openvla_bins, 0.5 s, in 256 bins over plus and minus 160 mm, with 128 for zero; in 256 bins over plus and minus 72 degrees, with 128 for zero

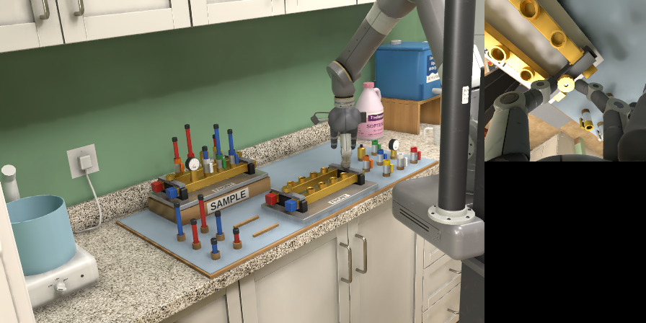R 324 -4 1611, 9 94 32, 13 -33 94, 25, tips 0 -24 176, 30 124 157, 0 25 178, -30 120 161. Camera 1502, -9 -95 -31

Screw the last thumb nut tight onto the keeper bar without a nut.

128 127 128 132 177 144 9 128 149 117 128 117 136 128 97 110 128 116 137
